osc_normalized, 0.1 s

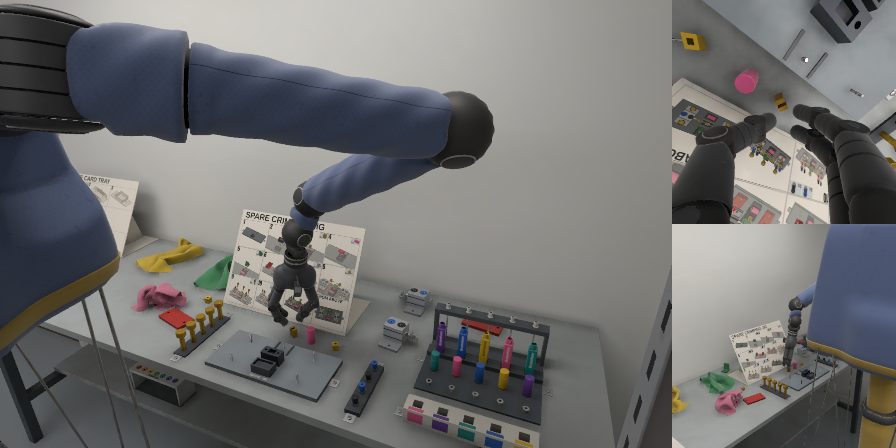R 579 -234 862, 7 17 -98, -53 84 11, 19, tips 0 -22 177, 15 21 179, -15 20 178. Base. Camera -276 -783 1543, 83 40 -38, 42 -91 -3

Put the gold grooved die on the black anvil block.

[-0.002, -0.006, -0.032, 0.001, 0.007, -0.014, 0.75, 0.000, 0.000, 0.000, 0.000, 0.000, 0.000, 0.000, 0.000, 0.000, 0.000, 0.000, 0.000]
